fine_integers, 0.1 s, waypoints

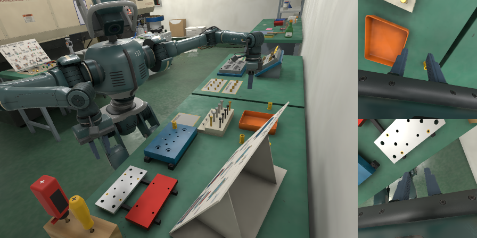R 376 -278 138, 0 0 -100, -1 -100 0, 29. L 463 454 162, 0 -1 -100, -51 86 -1, 38. Base. Camera 963 -400 565, -67 53 -52, 65 75 -9
37613,-27785,13801,31395,-119,-1,2908,46262,45370,16169,8275,-30296,135,3773,0,0,0

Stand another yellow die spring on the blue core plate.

37636,-27802,13718,31419,-3,-5,2908,48791,49798,14169,9222,-30114,157,3773,-27,12,3
